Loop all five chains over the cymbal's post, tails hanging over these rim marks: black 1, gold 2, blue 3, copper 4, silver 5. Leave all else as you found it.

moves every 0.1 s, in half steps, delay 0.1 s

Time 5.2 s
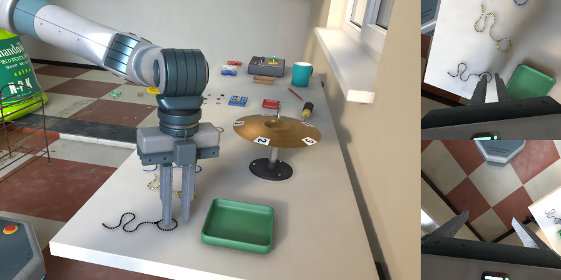C524 R389554337500600500584500555128e307509342 L487605388499600500593500536023e453548465

L498506501
hold
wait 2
L496498502500500500477
hold
hold
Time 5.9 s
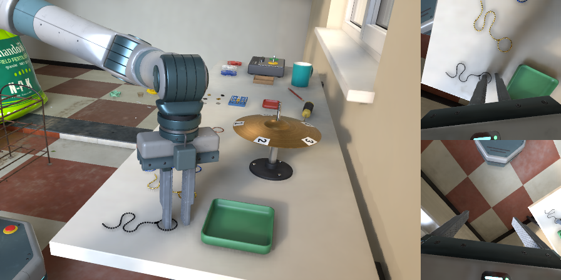C524 R389554337500600500584500555128e307509342 L487606387500600500593500536018e453549465

hold
L498492501
L499458503500502500500
L498416505500504500500
L501386511499508498500
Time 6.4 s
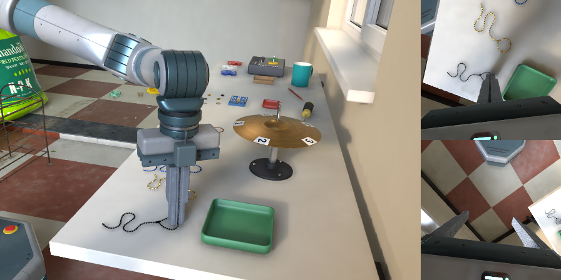C524 R389554337499600500584501555128e307509342 L487603388499600500594500535002e453548465

L501376515500512500500e512438497
L503378519500514500500e513428500
L503378519500514500500e515410504
L503378521500514500500e514398506
Re508502503 L502378521500514500500e509390509
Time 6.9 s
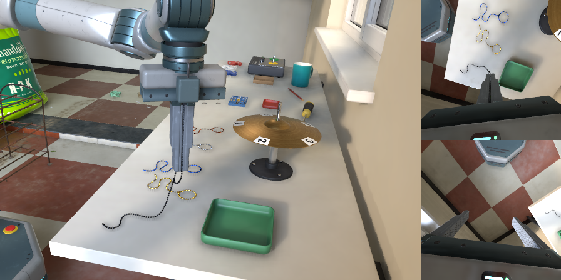C524 R389554337499600500584501555128e307509342 L488577391500600500596500527002e456534467

L502378521501514502500e503386510
L501386520500514500500e499400503
L501418515500510500500
hold
L499488503
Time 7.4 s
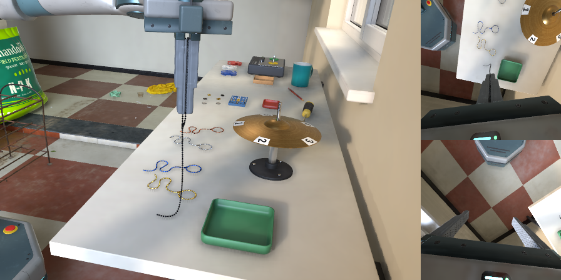C524 R389554337500600500583500555128e307509342 L489554395500600500599500517002e458512470

hold
hold
hold
hold
hold
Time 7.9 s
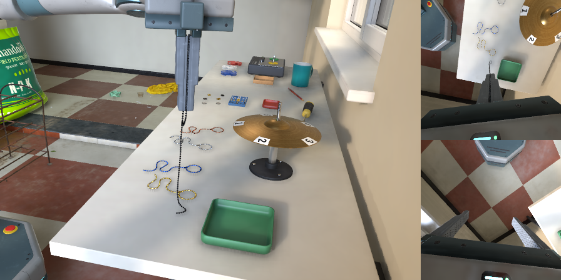C524 R389554337500600500583501555128e307509342 L489553395500600500599500517001e458511470

L496498500
hold
hold
hold
hold
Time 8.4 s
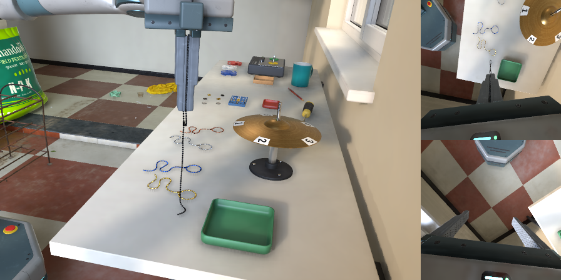C524 R389554337500600500584501555128e307509342 L489553395500600500599500517001e458511470

hold
hold
hold
hold
hold
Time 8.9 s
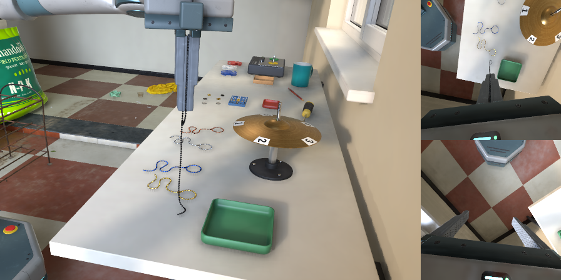C524 R389554337500600500584501555128e307509342 L489553395500600500599500517001e458511470

hold
hold
hold
hold
hold
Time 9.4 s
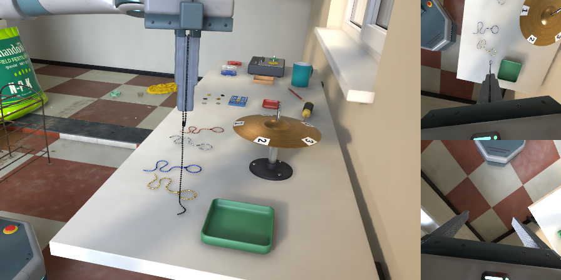C524 R389554337500600500584501555128e307509342 L489553395500600500599500517001e458511470

hold
hold
hold
hold
hold
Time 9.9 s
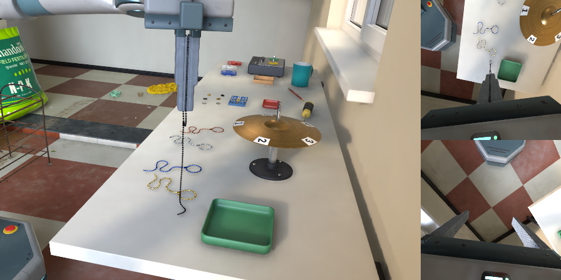C524 R389554337500600500584501555128e307509342 L489553395500600500599500517001e458511470

hold
hold
hold
hold
hold
L504464527500506500500e500468518
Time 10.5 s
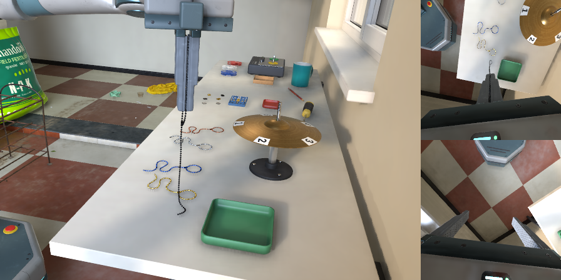C524 R389554337500600500584501555128e307509342 L489553395500600500599500517001e458511470

L514436556500510500500e503442538
L522426581500512500500e506440562
L525442592500514500500e507456570
L528466598500514500500e510478575
R497500499 L529484600500512500500e511494577
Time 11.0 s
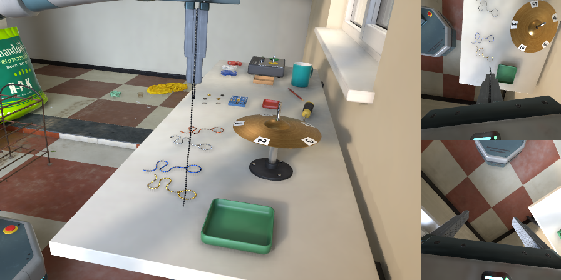C524 R389554337500600500583500555128e307509342 L492543406500600500599500510001e459502481

L529492600501512502500e508502572
L529494600501512502500
L527492600500512500500
L528492598500512500500
L531492596500512500500
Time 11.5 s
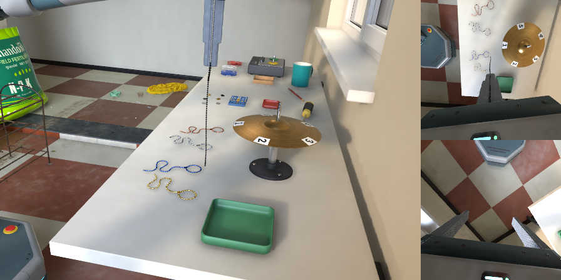C524 R389554337500600500584500555128e307509342 L499541428500600500600500500001e461502499

L538496586502512499500
L550498562502512499500
L562504532502510499500
L562516508500510500500
L551532495501510497500
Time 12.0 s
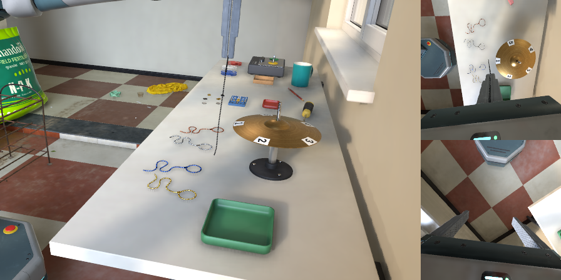C524 R389554337500600500584501555128e307509342 L509541445499600500600501491001e461503508

L534546492501510497500
L520552495501508497500e504516485
L508538498e502512495
L502518499
hold
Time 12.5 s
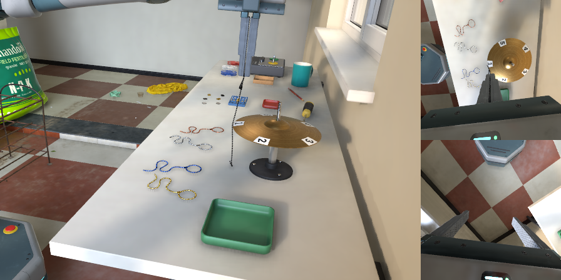C524 R389554337500600500583501555128e307509342 L518550444499600500599501485001e461506503

hold
hold
hold
hold
hold
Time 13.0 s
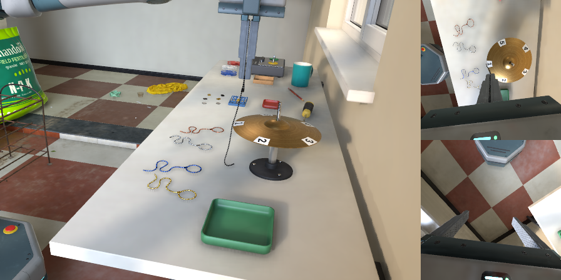C524 R389554337500600500584500555128e307509342 L518551444500600500599500485001e461506504

hold
hold
hold
hold
hold
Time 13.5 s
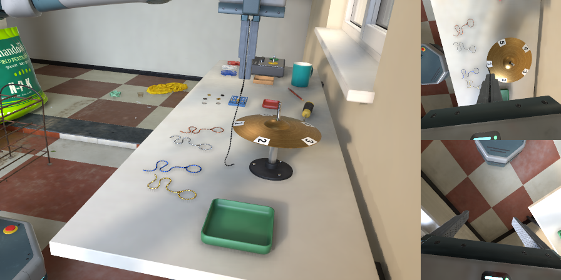C524 R389554337500600500584501555128e307509342 L518551444500600500599500485001e461506504

hold
hold
hold
hold
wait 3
L524514495496500487500
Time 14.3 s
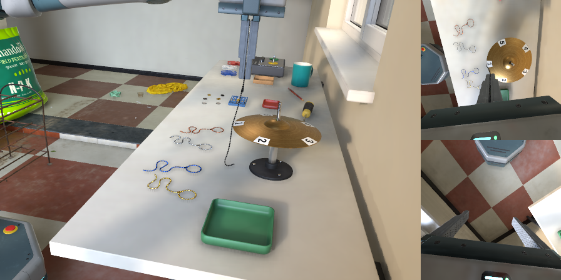C524 R389554337500600500584501555128e307509342 L518551444500600500599500485001e461506504

L553530490493500477500
L572542492491500473500
L572538496490500476500
L563532505494500483500
L555522509
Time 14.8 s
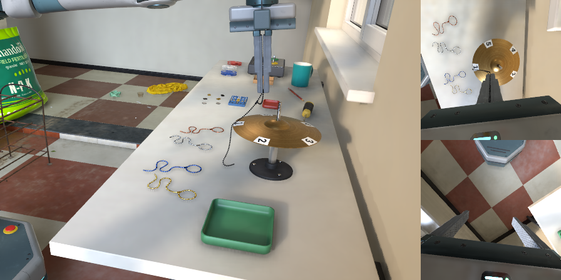C524 R389554337500600500584501555128e307509342 L530558442514599495598485485001e462509505

L547512506
L543504501
L540500496
L537500493
L526508489
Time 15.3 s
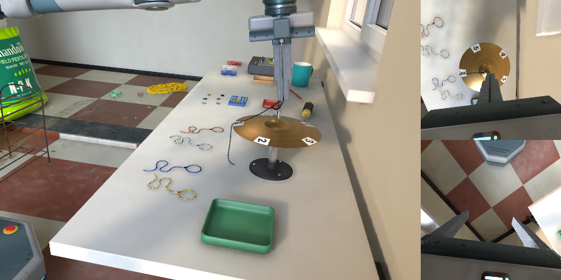C524 R389554337500600500584501555128e307509342 L541561443516599495597483485001e462510497

L515514490
L505512493
hold
hold
hold
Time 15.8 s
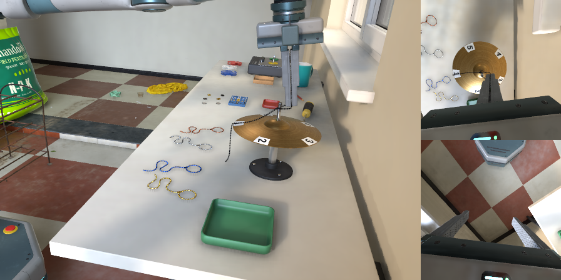C524 R389554337500600500584501555128e307509342 L544564441517598495597483485001e461510490

hold
hold
hold
hold
hold
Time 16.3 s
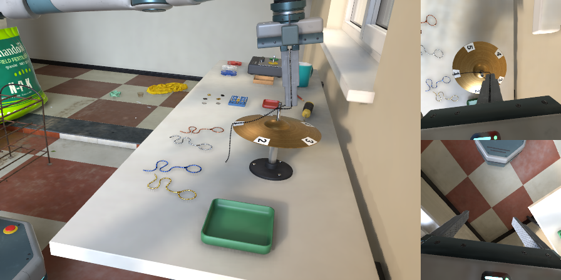C524 R389554337500600500584501555128e307509342 L544564441517598495597483485001e461510490

hold
hold
L496498502500500500512
hold
hold
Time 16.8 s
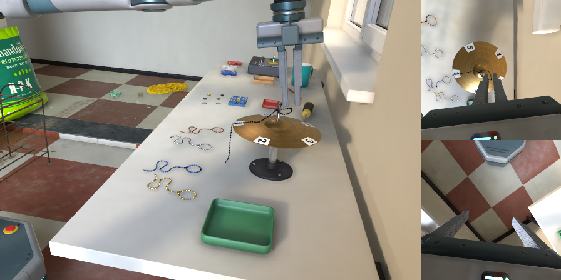C524 R389554337500600500584501555128e307509342 L544564441517598495597483485013e461510490

hold
L492484502
L487460502
L469446495500498500500
L437458480500492504500e498484528
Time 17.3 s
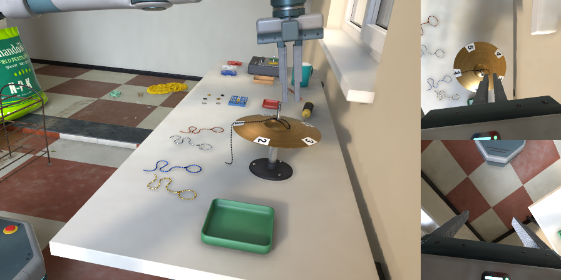C524 R389554337499600500584501555128e307509342 L544560441516598495597483485013e461509490

L406482463501488506500
L387504451501486511500
L382520444501484511500
L384534441500482513500
L392548439502482513503e501522488
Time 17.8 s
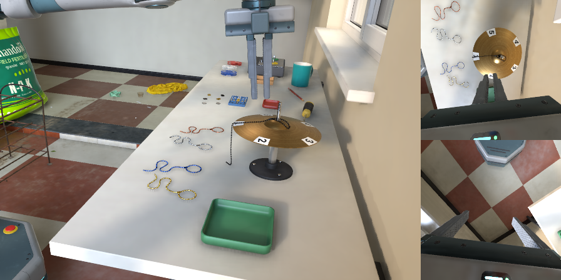C524 R389554337499600500584500555128e307509342 L523559432512599497599487495013e462509498

L404566436502482513500e500522473
L414578433502484513503
L418586433502484513500
L426586436501484511500
L433586441500486509500
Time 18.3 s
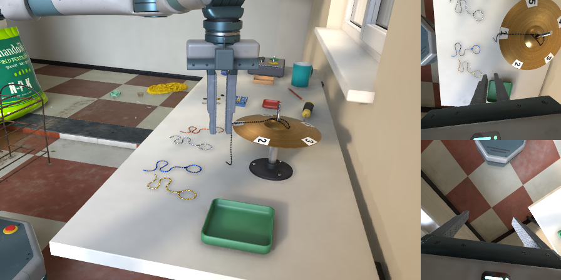C524 R389554337499600500584501555128e307509342 L504575417504600499600496508019e462514494

L448586452501490506500
L464584462500494504500
L478570473499496503503
L491542487
hold
